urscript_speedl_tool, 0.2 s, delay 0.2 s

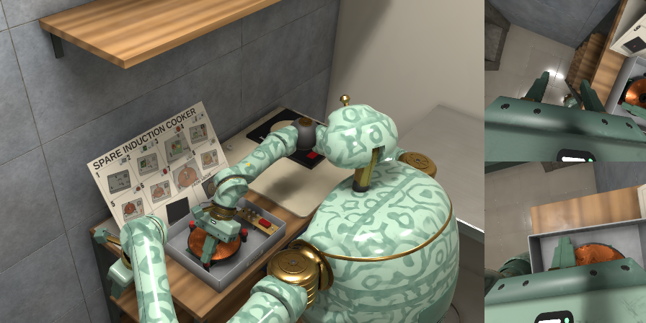R -81 1017 904, -30 87 -40, -80 0 61, 0. L -246 920 741, -31 93 21, 55 0 84, 59. Base. Camera 1079, 1 61 79, 100 -1 0

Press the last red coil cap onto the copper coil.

speedl(in_tool([0.045, 0.006, -0.073, -0.02, 0.09, -0.02]), a=5) # right
rq_move(220) # right
speedl(in_tool([0.000, 0.000, 0.000, 0.00, 0.00, 0.00]), a=5) # left
rq_move(119) # left
set_base([0.000, 0.000, 0.00])
